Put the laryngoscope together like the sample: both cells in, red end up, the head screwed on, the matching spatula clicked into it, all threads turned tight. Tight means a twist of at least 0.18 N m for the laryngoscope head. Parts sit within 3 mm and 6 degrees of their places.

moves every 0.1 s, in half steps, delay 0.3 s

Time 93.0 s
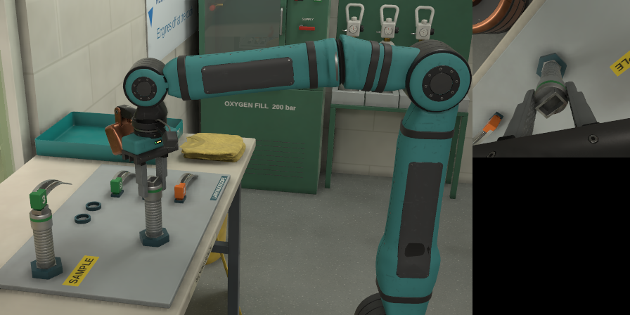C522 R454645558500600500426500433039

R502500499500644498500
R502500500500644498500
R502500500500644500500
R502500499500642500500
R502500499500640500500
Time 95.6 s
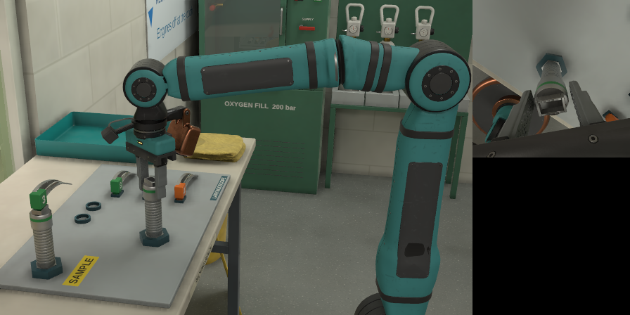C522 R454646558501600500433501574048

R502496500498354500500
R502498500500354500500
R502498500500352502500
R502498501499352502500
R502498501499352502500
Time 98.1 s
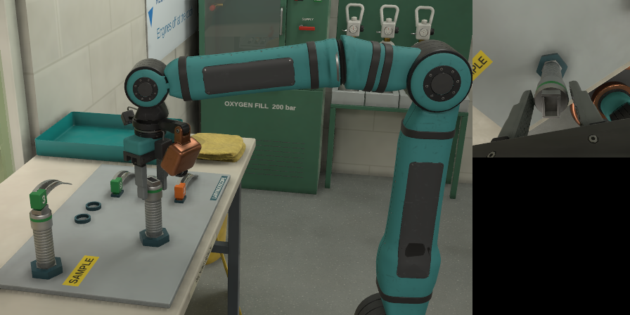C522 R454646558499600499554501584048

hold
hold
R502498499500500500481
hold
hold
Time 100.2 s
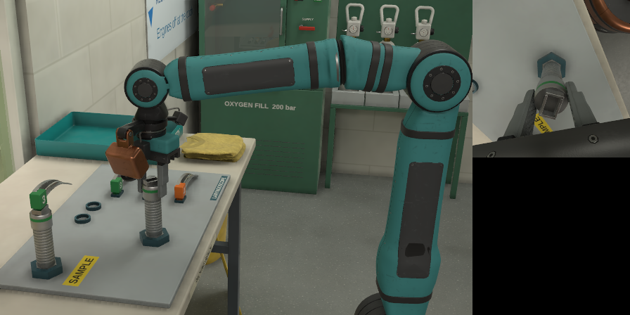C522 R454646558499600500584501446039

R503498499500648500500
R503498499500648500500
R502498500500648500500
R502498500500648500500
R502498499500648500500
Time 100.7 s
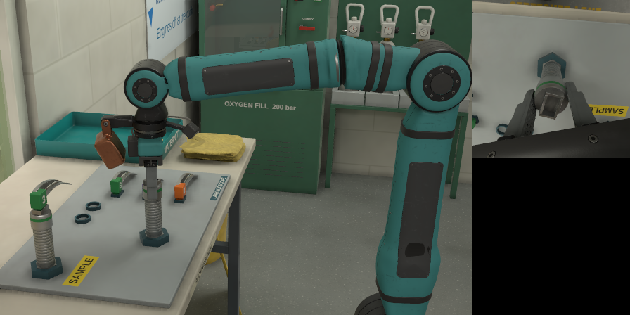C522 R454646558500600501501501400039

R502498499500648500500
R503498500500646500500
R503498500500646500500
R503498499500646500500
R503498499500648500500
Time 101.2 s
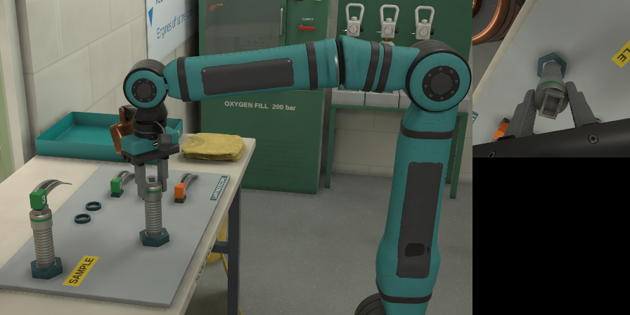C522 R454646558500600501423501436039

R502498500500648500500
R502498500500648500500
R502498499500648500500
R502498499500644500500
R502498499500628500500
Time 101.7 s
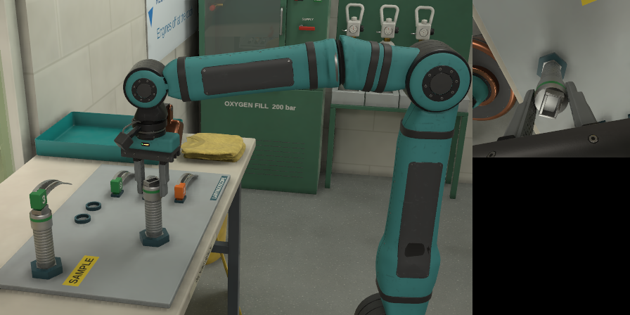C522 R454646558500600500407500538039

R503498500500604500500
R502498501500568500500
R502498501
hold
hold
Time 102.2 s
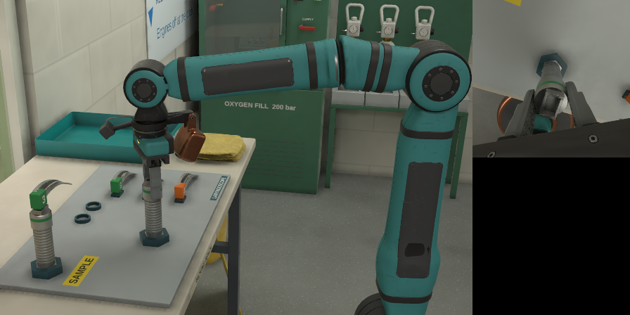C522 R454646558500600500469500595039

R502498500500502500500
hold
hold
R502498500500500500510
R502498500500500500509
hold
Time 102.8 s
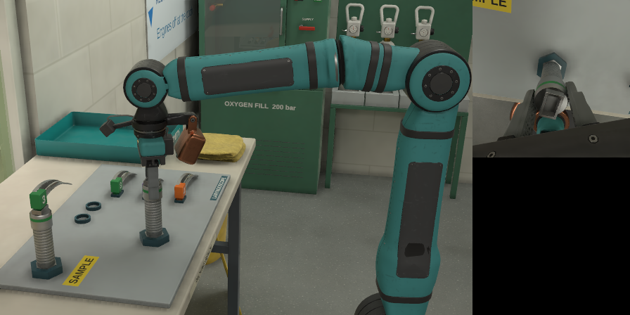C522 R454646558500600499479501598039

hold
R502498498500492500500
R502498498500456500500
R502498500500414500500
R502498501500378500500
R502498501499362502500
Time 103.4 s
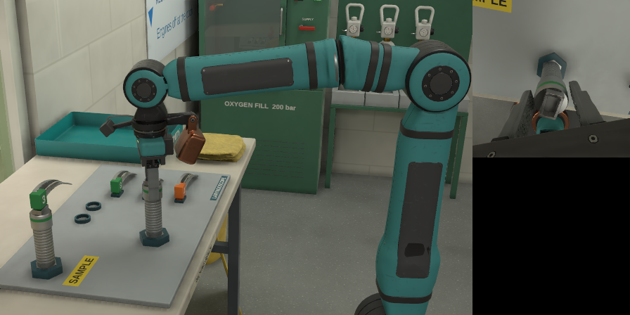C522 R454646558500600499477501597048

R503498499499356502500
R503496500499354501500
R503496500500352500500
R503498501500352500500
R502498500500352500500
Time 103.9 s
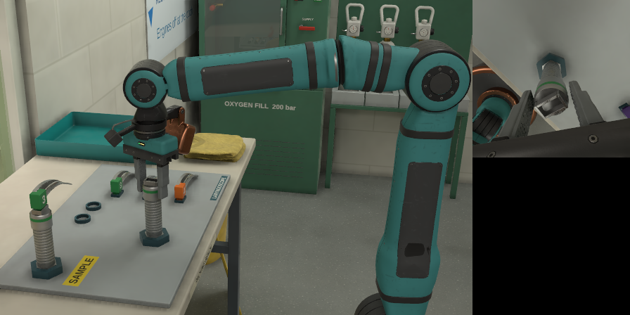C522 R454646558501600500420501559048

R502498500500352502500
R502498500500352502500
R502498501499352502500
R502498501500354500500
R503498500500354500500
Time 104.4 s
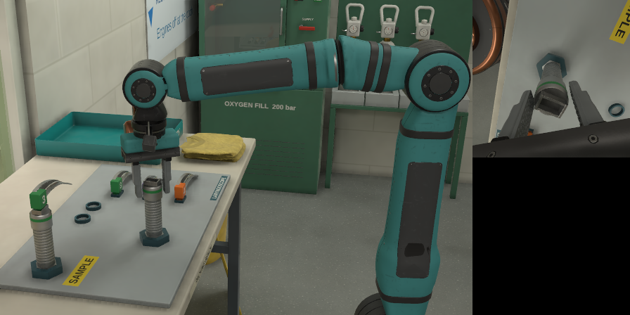C522 R454646558501600500410501457048

R503498500500354500500
R502498499498352501500
R502498500498352500500
R502498500498352500500
R502498500500352500500
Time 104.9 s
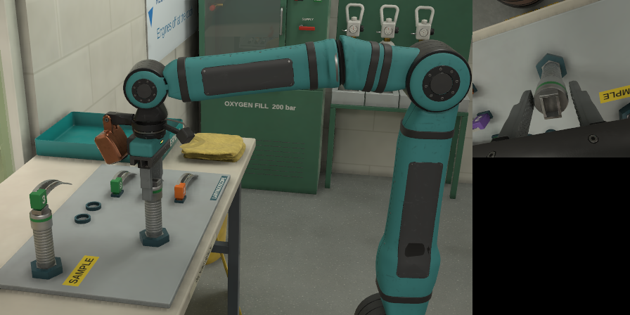C522 R454646558500600501476501403048

R502496501500352500500
R502496501500352500500
R501498501500354500500
R503498500498354501500
R502498499498354501500
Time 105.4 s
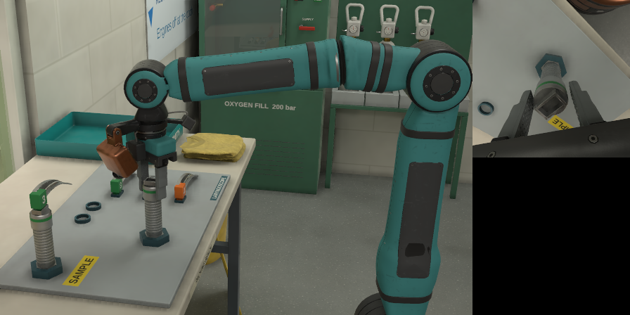C522 R454646558500600501575501434048

R502498500500352500500
R502498500500352500500
R502498500500352500500
R502498501500356500500
R502498501500372500500
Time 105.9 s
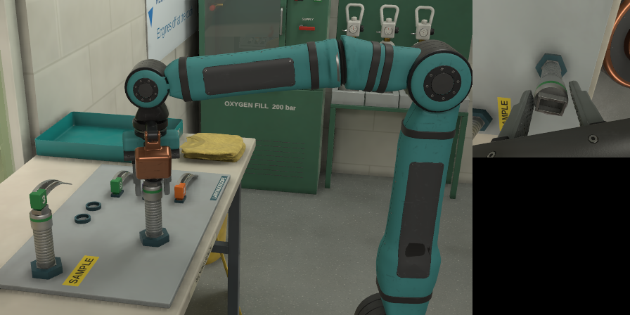C522 R454646558499600500599501516048

R503498500500396500500
R502498499500432500500
hold
hold
hold
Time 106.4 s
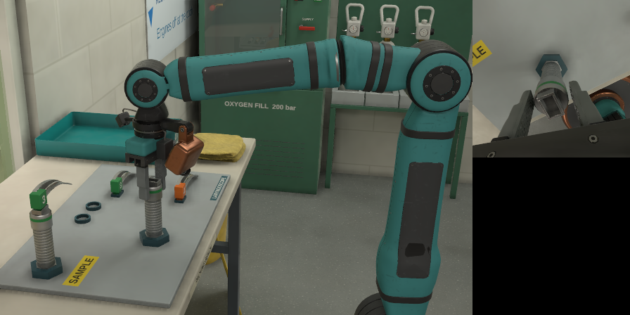C522 R454646558500600499543501590048

hold
R503498501500500500481
hold
hold
hold
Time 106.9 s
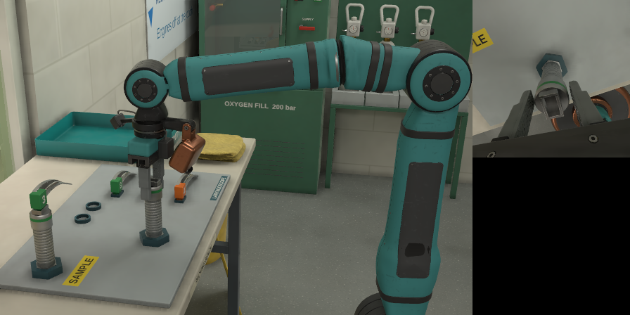C522 R454646558500600499533501594048

R503498501500506500500
R502498499502544499500
R502498499502586499500
R502498499502622499500
R503498501500638500500
R503498500500644500500
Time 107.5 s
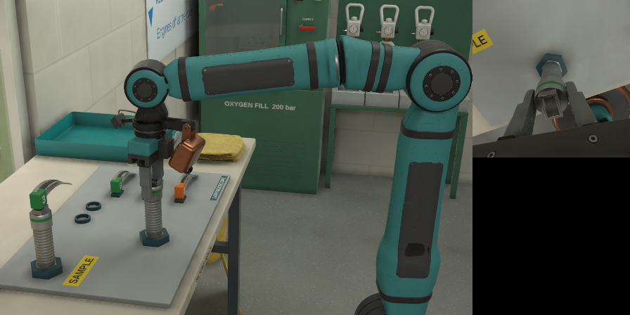C522 R454646558500600499537501593039

R502498501500648500500
R502498501500648500500
R502498501500648500500
R504498500500648500500
R504498500500648500500
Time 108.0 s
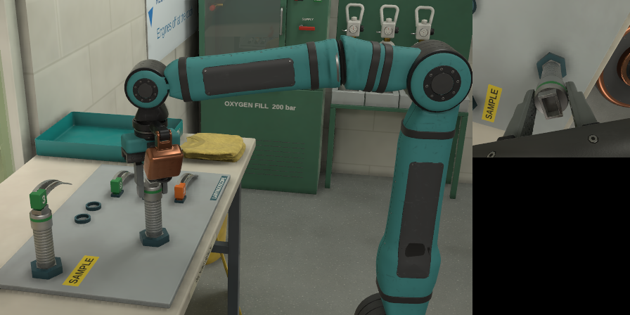C522 R454646558499600500595501531039

R504498501500648500500
R503498501499648498500
R503498500499648498500
R503498500498648499500
R503498499500648500500
